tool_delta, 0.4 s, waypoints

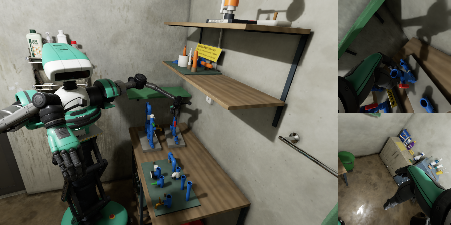R -286 437 497, 0 100 0, 72 0 -69, 96, tips 15 -12 123, 21 106 124, 4 106 125, -13 107 122, -28 104 102. L 103 723 1476, -2 100 1, 12 1 -99, 21, tips 14 -28 124, 23 -63 125, 6 -65 125, -10 -43 56, -22 -42 50. Base. Camera 939, 3 42 91, 100 -7 0

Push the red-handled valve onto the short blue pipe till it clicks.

R500500500 L499501499500501552485t502481494i499510497m500510496r500501500l501500500 B500500500
